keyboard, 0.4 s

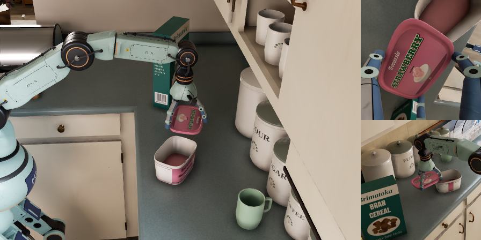R 33 840 1278, -2 100 0, -99 -2 15, 142, tips 0 -86 145, 66 37 146, -66 38 146. Camera 971, 2 56 83, 100 -3 0

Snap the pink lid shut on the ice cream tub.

> a22 s87 e10 x14
